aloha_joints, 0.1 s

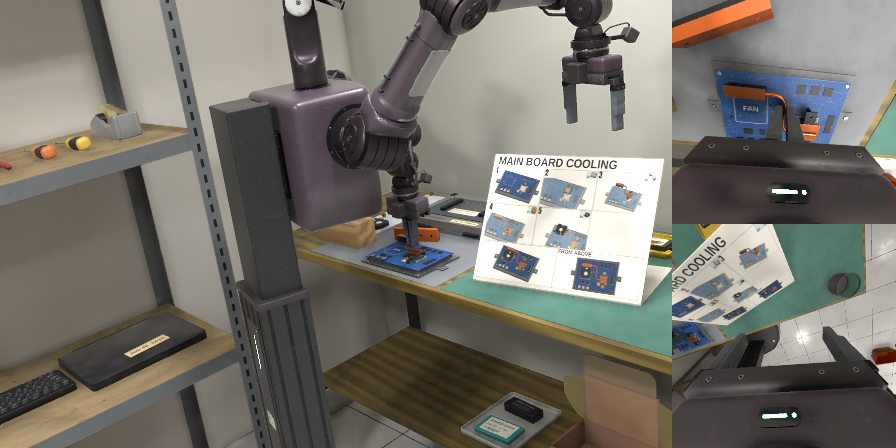R joints -19 146 24 91 -81 52 117, 471 -350 390, 0 0 -100, 0 -100 0, 110. L joints 95 49 -117 129 -69 -13 3, 328 175 47, 1 0 -100, 28 -96 1, 5. Torso joints 724. Base. Camera -500 -1446 717, 34 89 -31, 90 -40 -15
[1.655, 0.862, -2.041, 2.257, -1.209, -0.220, 0.055, 0.04, -0.325, 2.550, 0.420, 1.591, -1.420, 0.902, 2.048, 1.00, 0.724, 0.000, 0.000, 0.000]

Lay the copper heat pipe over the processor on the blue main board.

[1.669, 0.852, -2.070, 2.252, -1.187, -0.222, 0.056, 0.05, -0.324, 2.553, 0.419, 1.588, -1.422, 0.906, 2.045, 1.00, 0.723, 0.000, 0.000, 0.000]
